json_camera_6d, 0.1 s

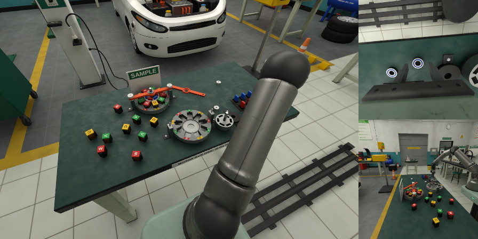R 406 -25 859, 0 65 76, -92 30 -26, 53. Camera 671, 0 -66 -76
{"arm": {"position": [0.406, -0.025, 0.859], "rotation": [0.402, 0.694, -0.597, -0.915, 0.303, -0.264], "gripper": 0.053}}

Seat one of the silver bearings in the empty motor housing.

{"arm": {"position": [0.406, -0.023, 0.861], "rotation": [0.402, 0.694, -0.597, -0.915, 0.303, -0.264], "gripper": 0.053}}
